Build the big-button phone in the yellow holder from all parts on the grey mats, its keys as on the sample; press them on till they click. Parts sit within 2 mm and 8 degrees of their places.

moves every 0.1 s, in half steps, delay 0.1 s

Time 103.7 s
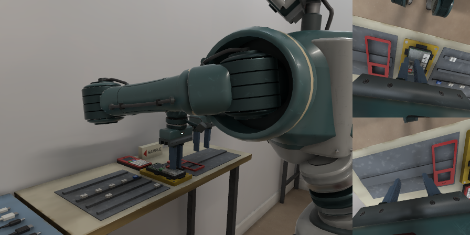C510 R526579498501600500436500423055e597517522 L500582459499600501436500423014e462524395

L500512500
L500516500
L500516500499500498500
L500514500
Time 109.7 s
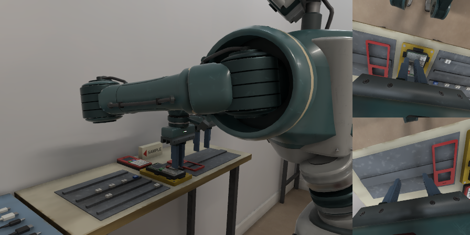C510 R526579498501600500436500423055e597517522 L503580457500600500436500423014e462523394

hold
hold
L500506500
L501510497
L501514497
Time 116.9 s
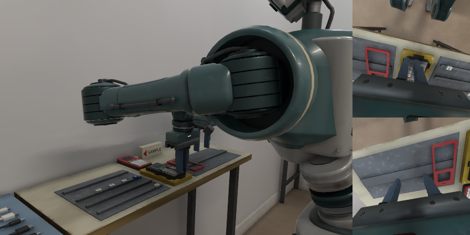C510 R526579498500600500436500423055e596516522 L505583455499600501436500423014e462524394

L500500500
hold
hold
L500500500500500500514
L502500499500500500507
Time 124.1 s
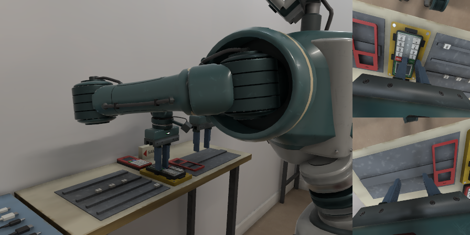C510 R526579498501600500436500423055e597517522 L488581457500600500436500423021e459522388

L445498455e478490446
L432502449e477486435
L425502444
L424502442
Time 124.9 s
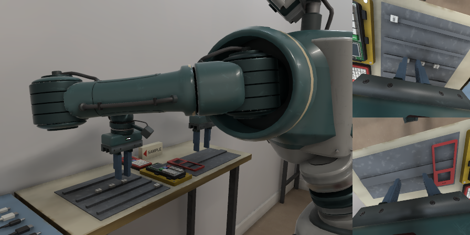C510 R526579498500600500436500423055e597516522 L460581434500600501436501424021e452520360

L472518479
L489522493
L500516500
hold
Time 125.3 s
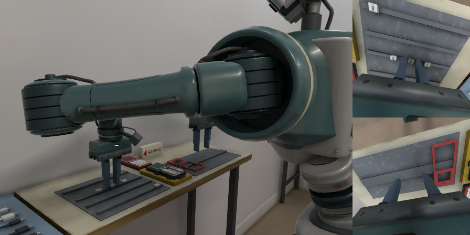C510 R526579498501600500436500423055e597516522 L456585431500600501436501424021e452521357

hold
L500500500
L500500500500500500489
hold
hold
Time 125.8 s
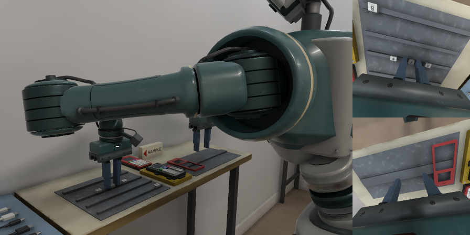C510 R526579498501600500436500423055e597516522 L456585431500600501436500424015e452521357

hold
L500496500
L505476504500500500496
L516458512500500500505e497476511
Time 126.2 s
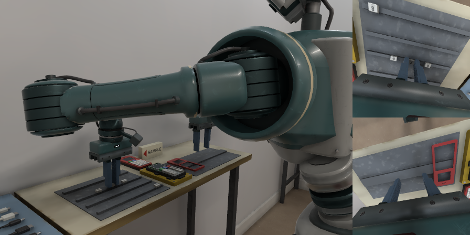C510 R526579498501600500436500423055e596516522 L457582432500600501436501423014e452521357

L543464531
L570482550
L585496560
L586500559
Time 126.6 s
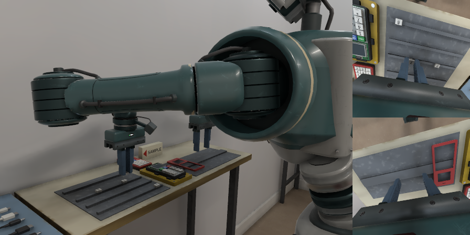C510 R526579498501600500436500423055e596517522 L472578442500600500436500424014e453519368

L586500559
L585500560e522504579
L580500556e526498577
L572500549
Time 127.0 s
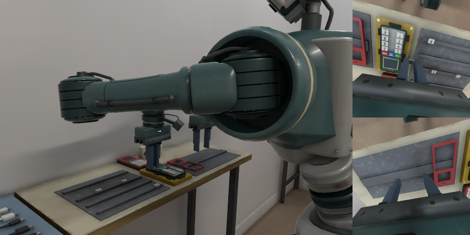C510 R526579498501600500436500423055e596516522 L487578453499600500436500423014e457520385

L552506535
L529514518
L511512507
hold
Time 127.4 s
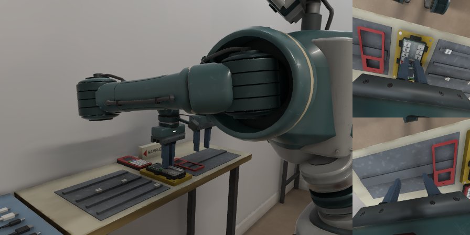C510 R526579498501600500436500423055e596517522 L495580458499600500436500423014e461522392

L500500500
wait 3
L500502500
L500506500
L500508500
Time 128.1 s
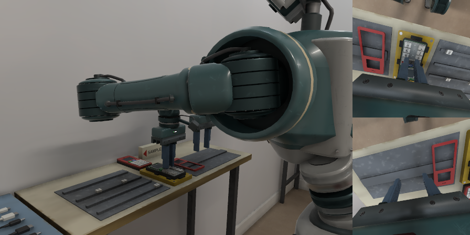C510 R526579498501600500436500423055e597517522 L495581458500600500436500424014e461522392

L500506500
hold
hold
L500500500500500500515
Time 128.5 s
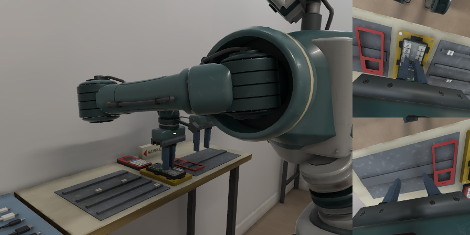C510 R526579498501600500436500423055e597517522 L495582458500600500436500424014e461522392

L500500500500500500507
hold
hold
hold
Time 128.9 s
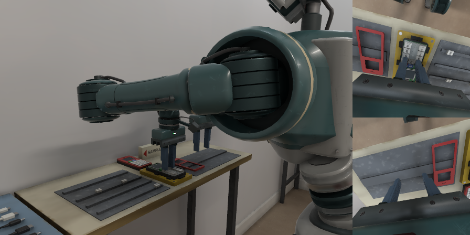C510 R526579498501600500436500423055e597517522 L495582458500600500436500424021e461522392

L500496500
L499492498
L490492490
L482498480
L486506483
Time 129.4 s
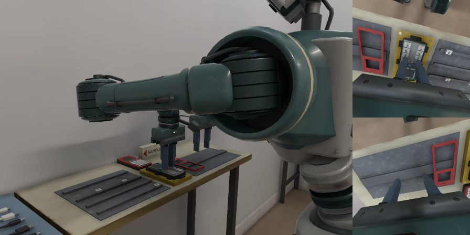C510 R526579498501600500436500423055e597517522 L493580457499600500436500424021e459522390

L496514493
L500518500
L500520500
hold
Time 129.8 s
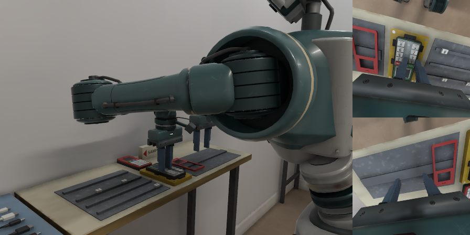C510 R526578498500600500436500423055e596516522 L492582455500600501435500424021e459522388

L500516500
L500504500
L496490498
L478490490
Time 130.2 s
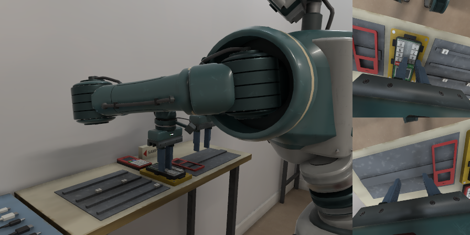C510 R526579498501600500436500423055e597517522 L492582455500600501435500424021e459522388

L458494478
L437500467
L423502461e478490437
L415502456e481486437
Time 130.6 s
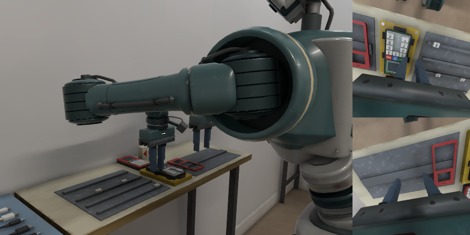C510 R526579498501600500436500423055e597517522 L480581449500600501436500424021e455521378

L417504455
L427506461
L444512470
L470518483
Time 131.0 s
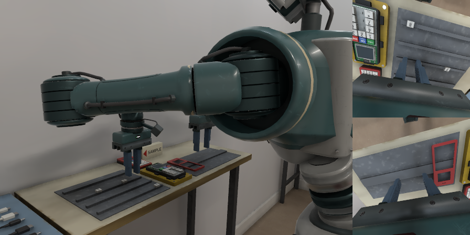C510 R526579498500600500436500423055e597517522 L465582441500600501436501423021e453520367

L490524494
L499516498
L500506500
hold
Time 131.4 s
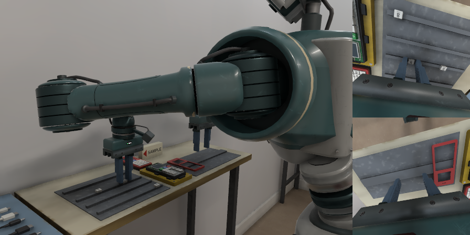C510 R526579498501600500436500423055e597517522 L463585440500600501436500424021e453522366

hold
L501500502500500500489
hold
L500500500
hold
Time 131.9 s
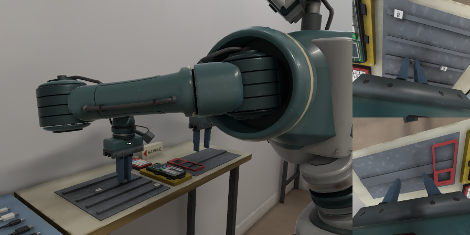C510 R526579498501600500436500423055e597517522 L463585440500600501436500424014e453522366

L504486502
L510464506500500500496
L535458517500500500505
L569474532
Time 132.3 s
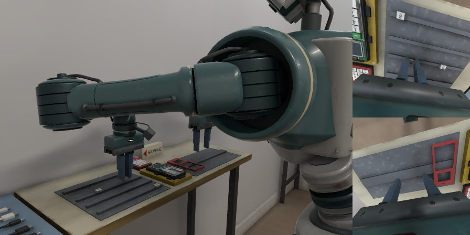C510 R526579498501600500436500423055e596517522 L466579442500600501436501423014e453520368

L592490544e512494567
L598498548
L595500545
L591500543
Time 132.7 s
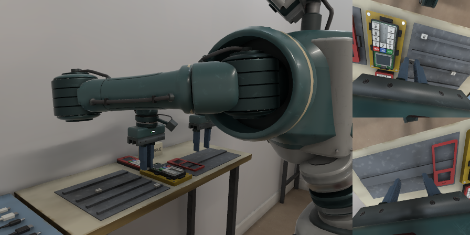C510 R526579498501600500436500423055e596516522 L484578450499600500436500424014e456520383

L571504536
L544512521
L521514509
hold
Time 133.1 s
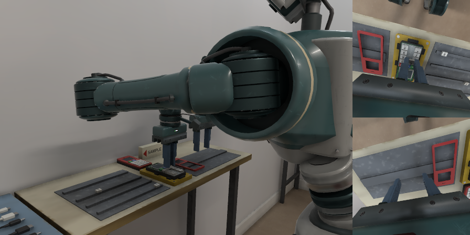C510 R526579498501600500436500423055e596517522 L497580456499600500436500424014e460522391

hold
hold
L500502500
L500506500
L500508500
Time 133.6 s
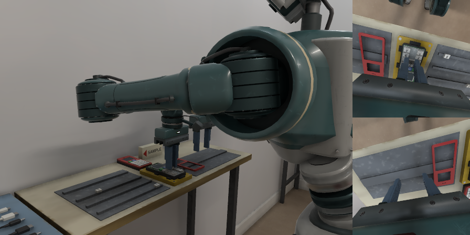C510 R526579498501600500436500423055e596517522 L497581456500600500436500424014e460522391

hold
L500502500
hold
hold
hold
